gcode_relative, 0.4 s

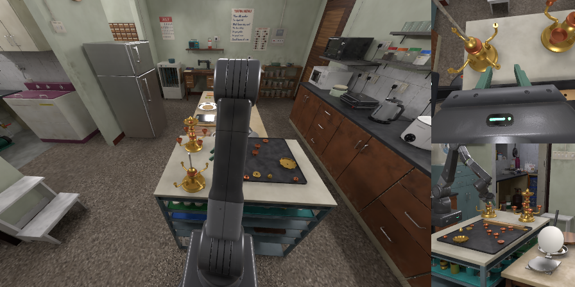R 507 70 136, -2 67 -74, 100 2 -1, 49. Base. Camera -82 6 679, 79 6 -61, 7 -100 0

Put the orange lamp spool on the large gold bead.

G91 G1 X75.3 Y-44.8 Z-20.3
